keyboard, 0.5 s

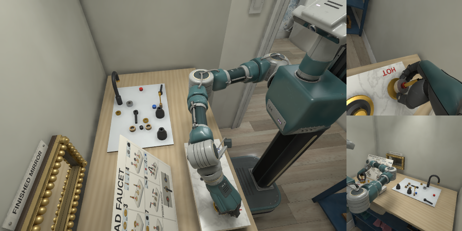R 152 633 185, -2 100 -1, 68 1 -73, 29, tips 14 25 124, 25 70 125, 6 69 125, -10 40 59, -21 40 54. Base. Camera 717, -2 74 68, 100 2 0

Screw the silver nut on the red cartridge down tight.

> f1 w2 k1 e41 l1 x15 ring 0 1 -3 little 0 1 -1
